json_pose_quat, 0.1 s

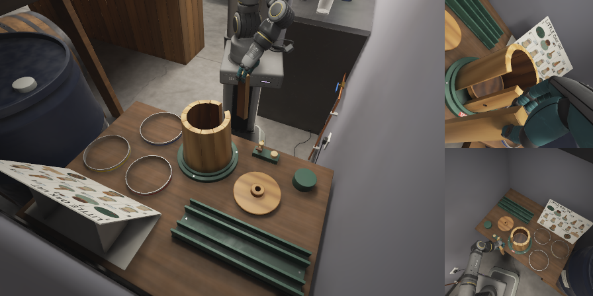R 402 17 1065, -18 -20 -96, 81 -58 -3, 12, tips 13 26 104, 21 51 105, 6 51 105. Base. Camera 1113 24 1557, -62 -7 -78, -13 99 2
{"arm": {"position": [0.402, 0.017, 1.065], "rotation": [0.048, 0.881, 0.453, -0.124], "gripper": 0.012, "thumb": [0.013, 0.026, 0.104], "index": [0.021, 0.051, 0.105], "middle": [0.006, 0.051, 0.105]}, "base": [0.000, 0.000, 0.000]}

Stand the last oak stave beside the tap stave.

{"arm": {"position": [0.442, 0.008, 1.042], "rotation": [0.044, 0.911, 0.391, -0.128], "gripper": 0.000, "thumb": [0.016, 0.051, 0.093], "index": [0.018, 0.039, 0.101], "middle": [0.005, 0.038, 0.099]}}
